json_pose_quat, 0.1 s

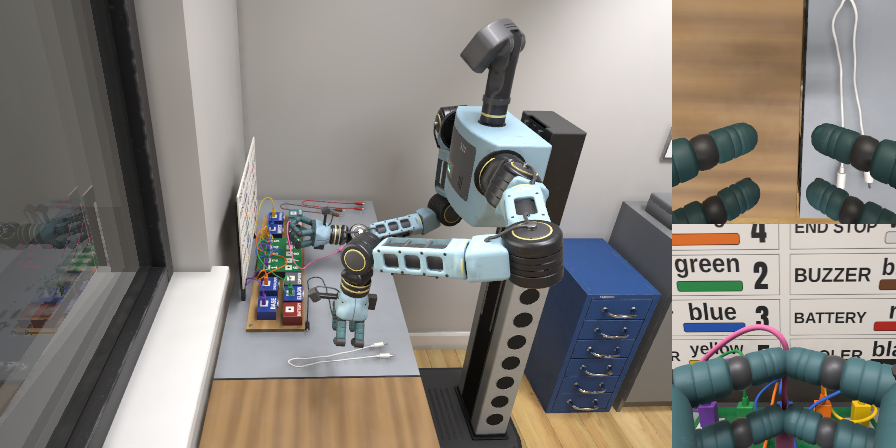R 574 -109 126, 99 1 12, 1 -100 0, 0, tips 19 -4 109, 19 6 109, -19 6 107, -19 -6 107. L 435 381 134, 12 0 -99, 0 -100 0, 27, tips 19 22 109, 19 -21 109, -19 -22 109, -19 21 109. Base. Camera 524 1174 854, -7 -87 -48, -100 6 4
{"right": {"position": [0.574, -0.109, 0.126], "rotation": [0.002, -0.664, -0.002, -0.747], "gripper": 0.000, "thumb": [0.019, -0.004, 0.109], "index": [0.019, 0.006, 0.109], "middle": [-0.019, 0.006, 0.107], "ring": [-0.019, -0.006, 0.107]}, "left": {"position": [0.435, 0.381, 0.134], "rotation": [0.000, 0.998, 0.002, 0.060], "gripper": 0.027, "thumb": [0.019, 0.022, 0.109], "index": [0.019, -0.021, 0.109], "middle": [-0.019, -0.022, 0.109], "ring": [-0.019, 0.021, 0.109]}, "base": [0.000, 0.000, 0.000]}

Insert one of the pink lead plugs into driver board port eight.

{"right": {"position": [0.576, -0.109, 0.117], "rotation": [0.000, -0.666, 0.000, -0.746], "thumb": [0.019, 0.008, 0.097], "index": [0.019, -0.012, 0.090], "middle": [-0.019, -0.009, 0.092], "ring": [-0.019, 0.009, 0.092]}, "left": {"position": [0.435, 0.380, 0.135]}}
